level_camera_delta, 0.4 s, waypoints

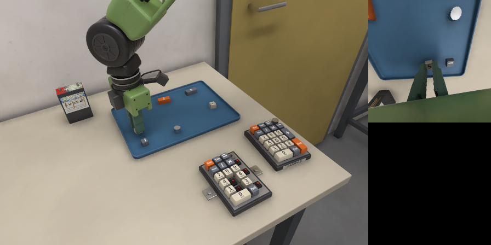R -139 437 493, 0 100 0, 60 0 -80, 14. Base. Camera 452, -3 65 76, 100 5 0

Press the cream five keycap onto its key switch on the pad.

R538470469500472500486 B500500500
